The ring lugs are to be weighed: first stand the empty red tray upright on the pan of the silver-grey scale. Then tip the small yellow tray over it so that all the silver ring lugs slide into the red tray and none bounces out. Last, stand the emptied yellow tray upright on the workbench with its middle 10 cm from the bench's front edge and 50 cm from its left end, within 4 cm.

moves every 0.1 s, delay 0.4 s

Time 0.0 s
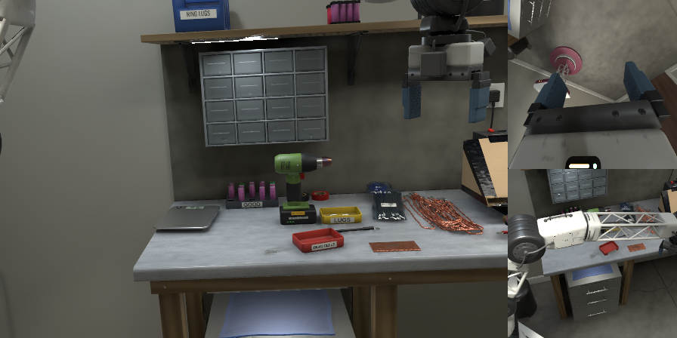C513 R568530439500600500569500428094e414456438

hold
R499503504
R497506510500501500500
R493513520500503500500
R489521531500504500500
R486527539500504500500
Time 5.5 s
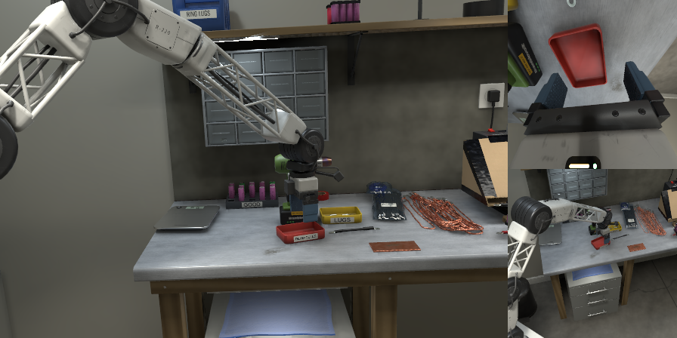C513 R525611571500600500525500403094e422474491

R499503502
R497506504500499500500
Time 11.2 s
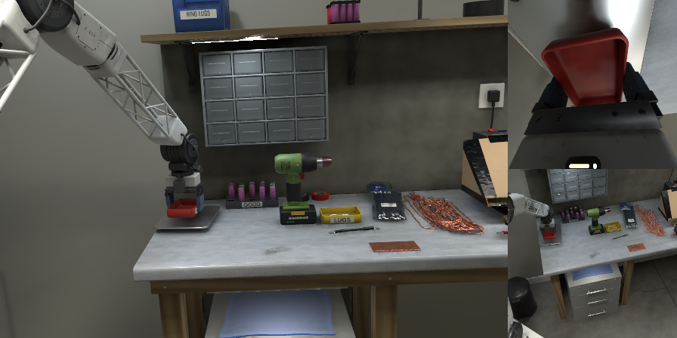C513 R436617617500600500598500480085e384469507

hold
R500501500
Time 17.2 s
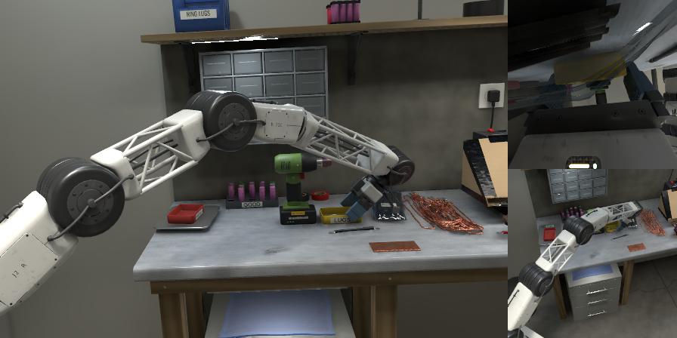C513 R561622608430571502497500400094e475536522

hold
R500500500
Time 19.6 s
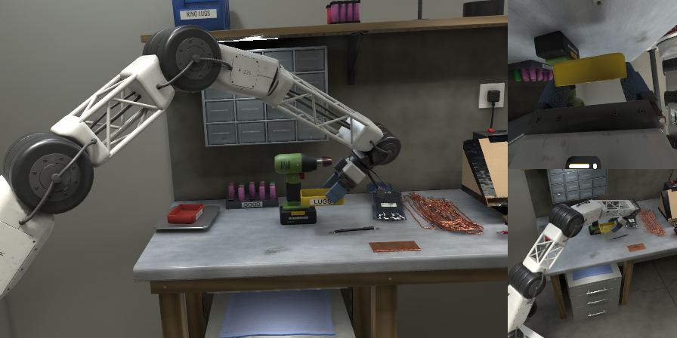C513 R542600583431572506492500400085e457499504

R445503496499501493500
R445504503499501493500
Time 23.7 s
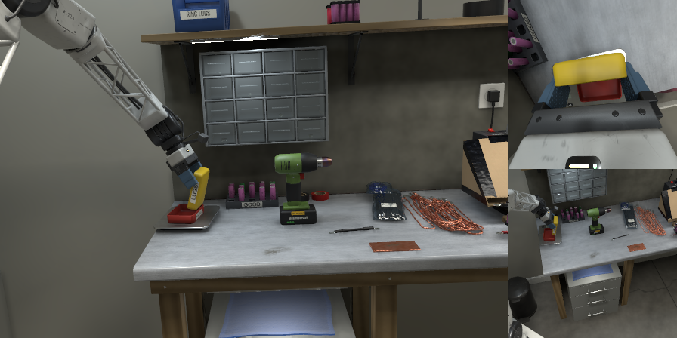C513 R448594615551585490481500402085e376462500

R491500502498500487500
R491500501498500487500
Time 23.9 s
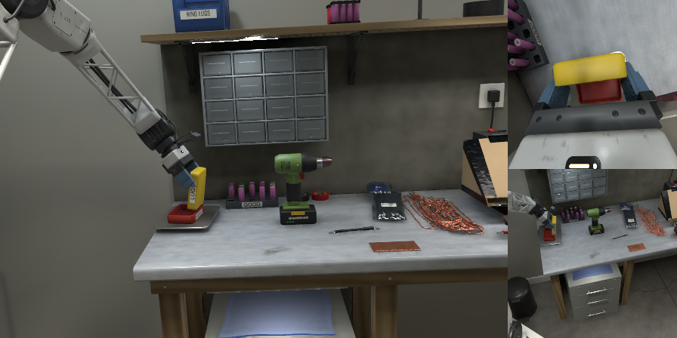C513 R446594615560580488481500402085e374462501

R491500501498500487500
R491501501498500487500
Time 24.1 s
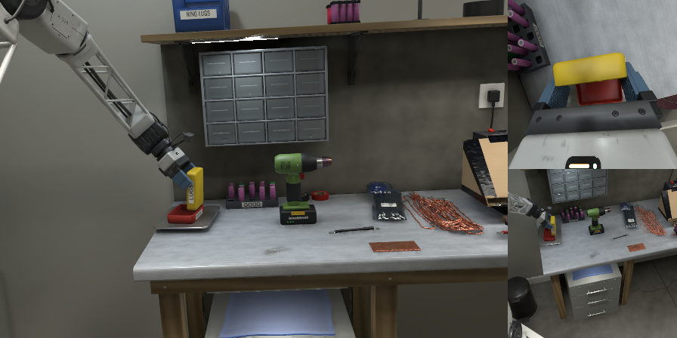C513 R443594616568572487481500402085e372463505

R492502501497500487500
R491501502497500487500
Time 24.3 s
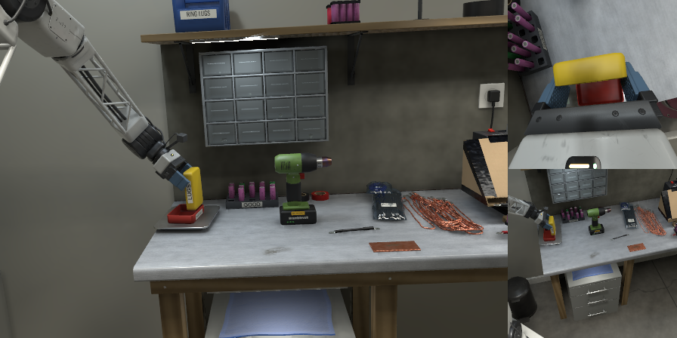C513 R442594616573567486481500402085e372463505

R491501502498500487500
R492501501498500487500
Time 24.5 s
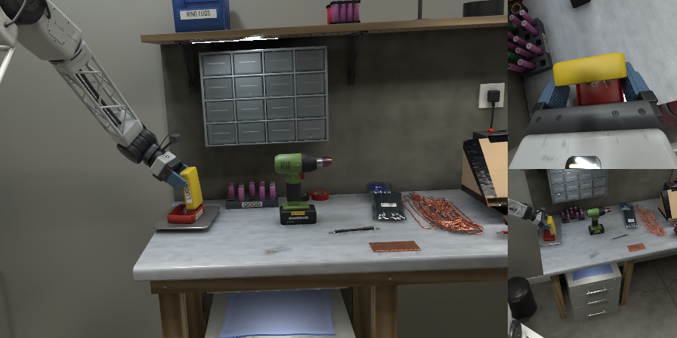C513 R440594616579560485481501402085e370465507

R494500501498500490500
R497497500499501492500
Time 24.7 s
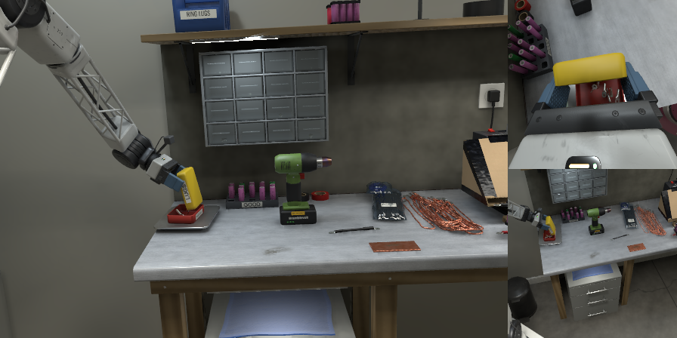C513 R438595617584552484481500402085e369466510

R501493500
R504491499
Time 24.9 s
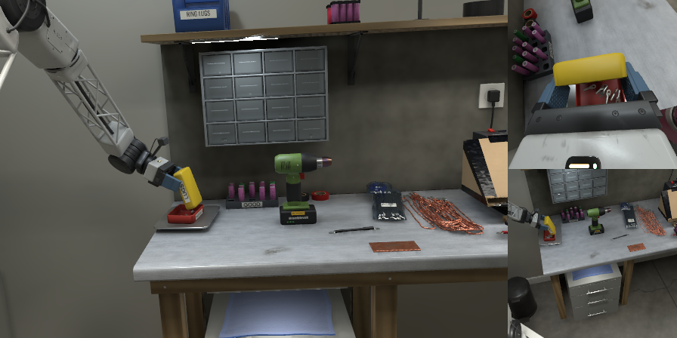C513 R436595617589541483481500402085e368469514

R505491499
R503494499
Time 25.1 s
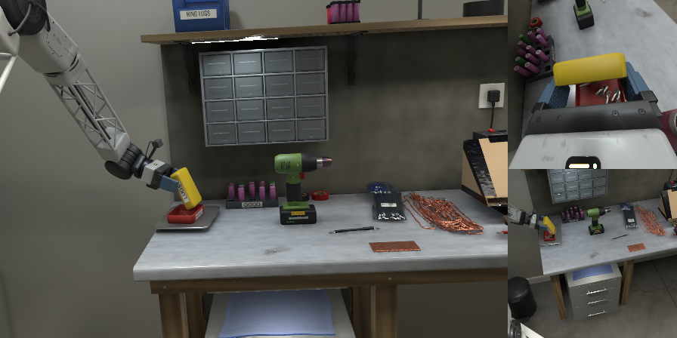C513 R435595617592536482481500402085e367469515

hold
hold
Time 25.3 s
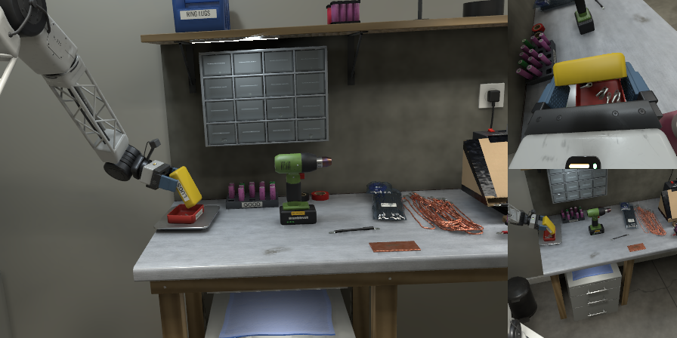C513 R435594617593533481480500402085e367469515

hold
R503499500500500502500
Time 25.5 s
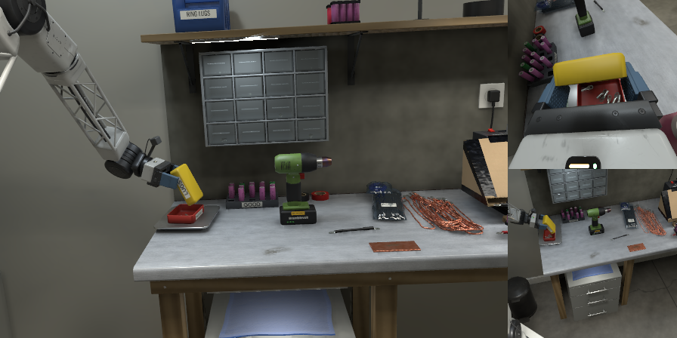C513 R436592617593533481480500402085e367469514

R507497499501499506500
R513495498502500511500
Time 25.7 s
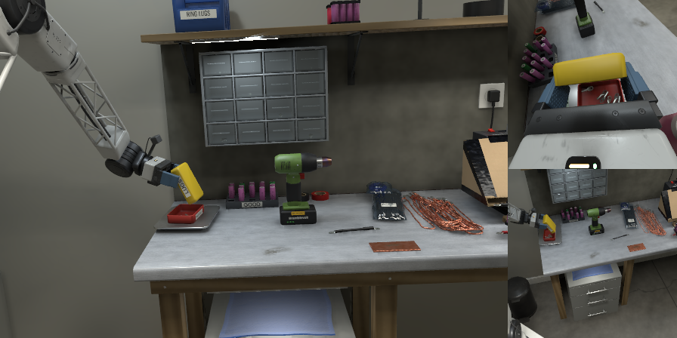C513 R436591617593533481480500402085e367468514

R518494497502500516500
R521494496503500519500
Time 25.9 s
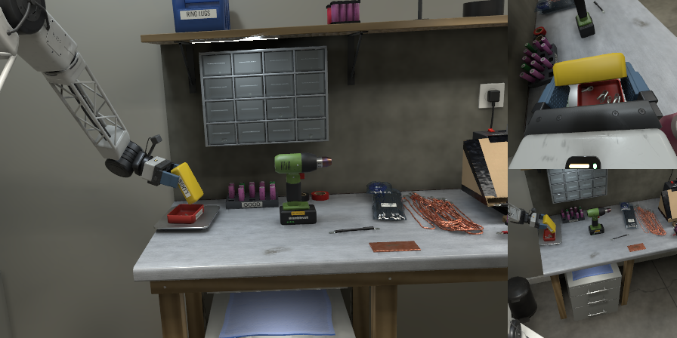C513 R437591617593533481480500402085e367468514

R523494494503500520500
R526497490503499520500
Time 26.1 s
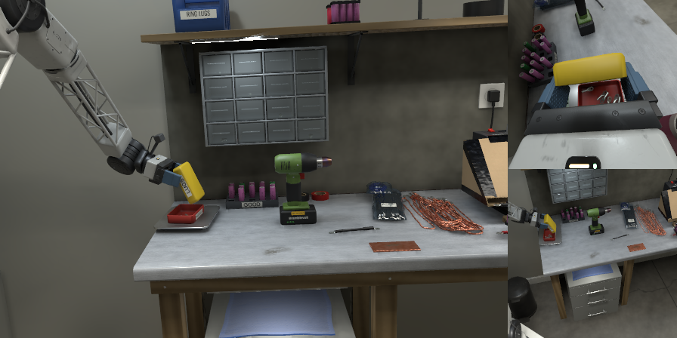C513 R438590617591538482481500402085e368468512

R531502484503499520500
R536507477502499520500
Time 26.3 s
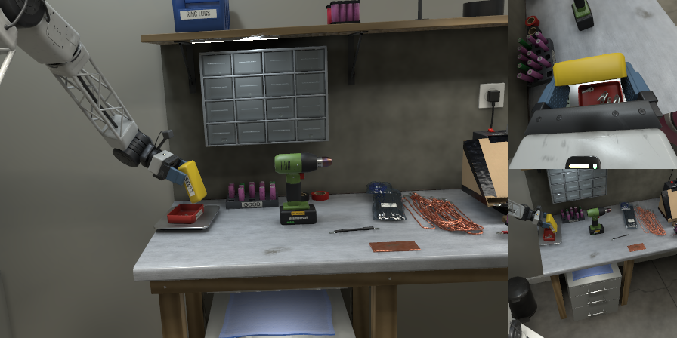C513 R444589616584552483480500402085e370464506

R538510473502499520500
R540512471502499520500
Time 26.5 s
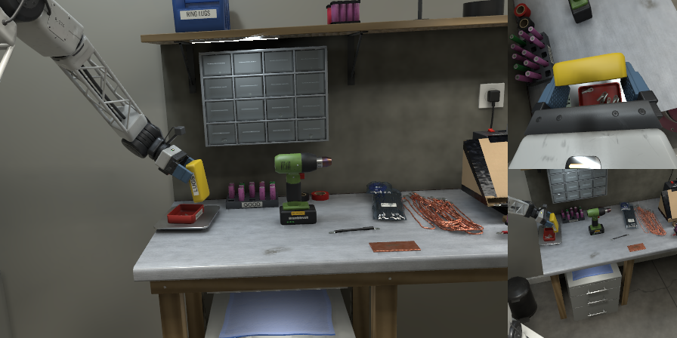C513 R449588614575564485481499402085e373462502

R540512471502499520500
R541512472501498520500
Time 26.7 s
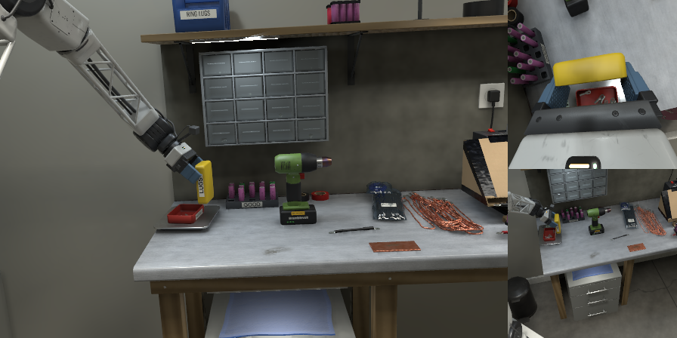C513 R454589610568572487481499402085e374461500

R541511473501498520500
R542512474501498520500
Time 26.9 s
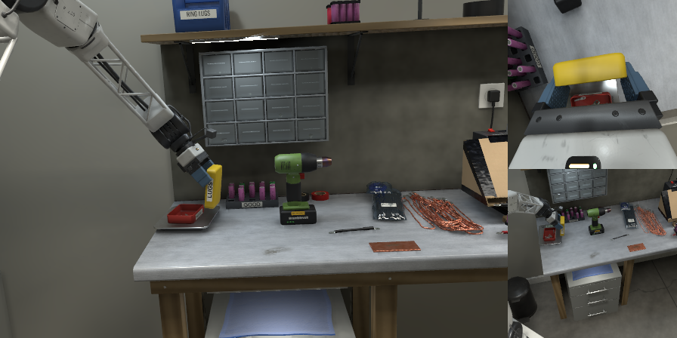C513 R462591604557581489483499402085e378460496

R542512474501499520500
R543511476502499520500
